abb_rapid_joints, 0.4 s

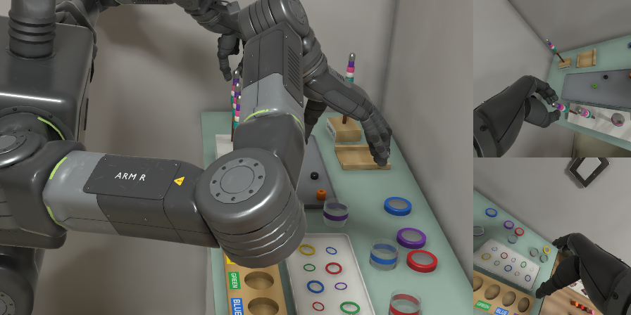R joints 110 35 -72 114 -107 101 -106, 470 -98 1055, 0 0 -100, 100 0 0, 96, tips 15 -12 123, 21 106 124, 4 106 125, -13 107 122, -28 104 102. L joints 133 92 -106 137 66 -97 77, 365 404 962, 0 0 -100, -79 -61 0, 19, tips 15 -30 124, 24 -64 126, 6 -64 126, -10 -40 65, -21 -39 58. Torso joints 207. Base. Camera 235 -1071 1584, 8 87 -48, 100 -7 4
T_ROB_R: MoveAbsJ [110.1,35.1,-71.9,114.1,-106.7,101.1,-105.8], vmax, fine, tool0;
T_ROB_R: g_MoveTo 96.0;
T_ROB_R: Set_thumb [14.9,-12.0,123.1];
T_ROB_R: Set_index [21.1,105.6,124.2];
T_ROB_R: Set_middle [3.9,106.3,125.3];
T_ROB_R: Set_ring [-12.6,106.7,121.6];
T_ROB_R: Set_little [-28.2,104.4,102.2];
T_ROB_L: MoveAbsJ [132.7,91.8,-106.3,136.7,66.2,-97.4,77.4], vmax, fine, tool0;
T_ROB_L: g_MoveTo 18.8;
T_ROB_L: Set_thumb [15.1,-29.8,124.3];
T_ROB_L: Set_index [24.1,-63.6,125.8];
T_ROB_L: Set_middle [5.7,-63.6,125.6];
T_ROB_L: Set_ring [-10.1,-40.0,65.0];
T_ROB_L: Set_little [-21.4,-38.6,58.5];
Set_torso [207.4];
Set_base [0.0,0.0,0.0];

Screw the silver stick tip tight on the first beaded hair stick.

T_ROB_R: MoveAbsJ [110.2,35.0,-71.8,114.0,-106.6,101.2,-105.7], vmax, fine, tool0;
T_ROB_L: MoveAbsJ [133.8,79.7,-111.4,133.4,69.8,-112.3,109.6], vmax, fine, tool0;
T_ROB_L: g_MoveTo 4.1;
T_ROB_L: Set_thumb [15.2,-36.4,124.3];
T_ROB_L: Set_index [23.2,-53.7,124.9];
T_ROB_L: Set_middle [6.3,-54.7,124.8];
T_ROB_L: Set_ring [-10.2,-40.0,65.8];
T_ROB_L: Set_little [-21.1,-39.1,58.7];
Set_torso [206.6];
Set_base [-0.1,-0.1,0.0];
